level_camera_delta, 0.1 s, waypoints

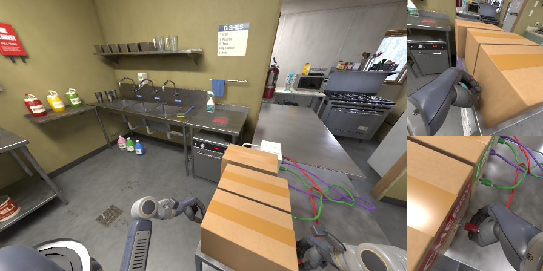R 310 575 184, -44 88 -15, 38 34 86, 17, tips 15 32 124, 24 64 126, 6 65 125, -10 40 66, -22 39 59. L -2 555 310, 65 71 -28, -40 0 -92, 3, tips 15 -38 125, 23 -55 126, 6 -56 126, -10 -40 66, -21 -39 60. Base. Camera 638, 0 49 87, 100 0 0

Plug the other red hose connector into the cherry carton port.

R500500499500501500483t502521492i498486495m500488495r500500498l501501498 L500500500501500500501t500500500i500500499m500500500r500500500l500500500 B500500500
